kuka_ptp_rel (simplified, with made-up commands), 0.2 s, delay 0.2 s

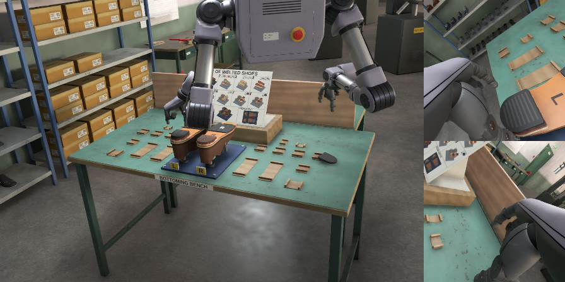R joints -38 15 135 10 -50 0, 307 -290 220, 16 -1 -99, 97 18 16, 55, tips 15 -1 124, 25 94 125, 5 43 74, -11 40 66, -27 38 59. L joints -31 11 127 -26 -85 75, 257 401 209, 1 0 -100, -38 -93 -1, 52, tips 15 -1 124, 25 -91 126, 5 -44 74, -11 -40 66, -27 -38 59. Torso joints 663. Base. Camera -1419 278 837, 92 -2 -40, -5 -100 -7

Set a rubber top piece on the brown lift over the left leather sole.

R: PTP_REL {A1 0.01, A2 -0.10, A3 0.00, A4 0.00, A5 -0.02, A6 -0.09}
R: GRIP(55.5)
L: PTP_REL {A1 1.04, A2 -1.44, A3 -3.47, A4 -1.16, A5 2.32, A6 0.15}
L: GRIP(52.0)
